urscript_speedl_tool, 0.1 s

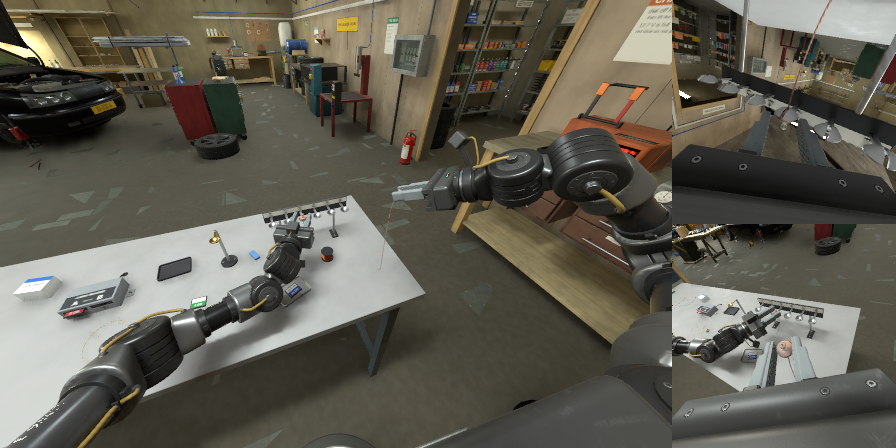R 151 282 442, -72 47 52, 59 0 81, 21. L -111 461 580, 13 0 99, -99 0 13, 36. Base. Camera 623, 0 65 76, 100 0 0

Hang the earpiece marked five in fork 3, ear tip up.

speedl(in_tool([0.000, 0.000, 0.000, 0.00, 0.00, 0.00]), a=5) # right
rq_move(212) # right
speedl(in_tool([-0.025, -0.037, -0.101, 0.14, 0.00, 0.00]), a=5) # left
rq_move(172) # left
set_base([0.000, 0.000, 0.00])
